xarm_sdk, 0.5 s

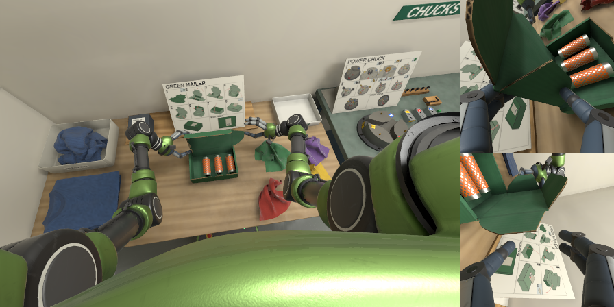R 569 -204 998, 39 92 -3, 10 -1 100, 70, tips 0 -44 145, 12 42 147, -12 43 146. L 560 96 973, 23 -83 -52, -74 20 -64, 71, tips 0 45 145, 12 -43 147, -12 -43 147. Base. Camera 94 -14 1785, 41 -9 -91, -21 -98 0
right.set_servo_cartesian([568.8, -204.5, 998.2, 91.6, -5.3, 157.1])
right.set_gripper_position(469)
right.move_thumb(0.0, -44.1, 145.3)
right.move_index(11.5, 42.3, 146.8)
right.move_middle(-11.5, 42.6, 146.5)
left.set_servo_cartesian([559.7, 95.6, 973.1, -128.8, -34.5, -140.3])
left.set_gripper_position(478)
left.move_thumb(0.0, 45.1, 144.9)
left.move_index(11.5, -43.0, 146.8)
left.move_middle(-11.5, -42.8, 146.6)
base.move(0.0, 0.0, 0.0)

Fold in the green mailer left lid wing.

right.set_servo_cartesian([573.7, -183.1, 993.2, 91.9, -5.1, 156.5])
right.set_gripper_position(468)
right.move_thumb(0.0, -43.9, 145.9)
right.move_index(11.5, 42.7, 146.9)
right.move_middle(-11.5, 43.0, 146.5)
left.set_servo_cartesian([559.6, 95.7, 973.2, -128.5, -34.7, -140.3])
left.set_gripper_position(455)
left.move_thumb(0.0, 41.5, 146.0)
base.move(-0.1, 0.0, 0.0)
